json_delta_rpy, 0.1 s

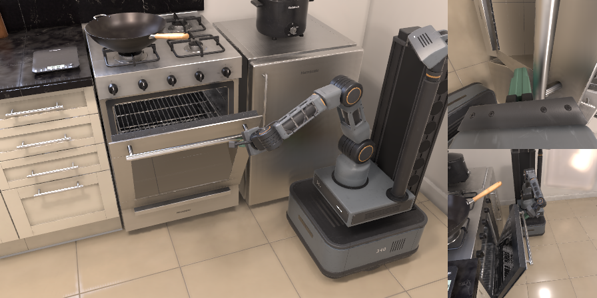R 535 -76 650, 21 -80 -57, 15 -55 82, 0. Camera 1045 1204 1584, -26 -78 -57, -95 32 -1

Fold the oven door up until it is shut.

{"arm": {"position": {"x": 0.3, "y": -22.0, "z": 10.4}, "rotation": {"roll": 1.0, "pitch": 0.4, "yaw": 0.4}}}
